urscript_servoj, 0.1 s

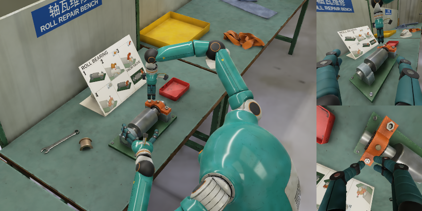R joints -30 143 49 80 -54 77 90, 539 -335 142, 0 0 -100, -38 92 0, 20, tips 0 -19 146, 12 18 146, -12 18 146. L joints 56 50 -30 138 37 -37 104, 458 -25 194, 50 -87 -7, -85 -47 -23, 126, tips 0 75 145, 12 -74 147, -12 -74 147. Torso joints 392. Base. Camera -19 957 1258, 28 -71 -65, -92 -39 2
servoj([-0.5251, 2.5031, 0.8625, 1.4049, -0.9396, 1.3430, 1.5784]) # right
rq_move(215) # right
set_thumb([0.000, -0.019, 0.146]) # right
set_index([0.012, 0.018, 0.146]) # right
set_middle([-0.012, 0.018, 0.146]) # right
servoj([0.9783, 0.8719, -0.5150, 2.4088, 0.6459, -0.6402, 1.8232]) # left
rq_move(0) # left
set_thumb([0.000, 0.075, 0.145]) # left
set_index([0.012, -0.074, 0.147]) # left
set_middle([-0.012, -0.074, 0.147]) # left
set_torso([0.392])
set_base([0.000, 0.000, 0.0000])

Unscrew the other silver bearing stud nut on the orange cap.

servoj([-0.5573, 2.5208, 0.8898, 1.3511, -0.9386, 1.3580, 1.9746]) # right
rq_move(216) # right
set_middle([-0.012, 0.017, 0.146]) # right
servoj([0.9819, 0.8718, -0.5134, 2.4104, 0.6469, -0.6435, 1.8247]) # left
set_torso([0.391])
set_base([0.000, 0.000, -0.0002])
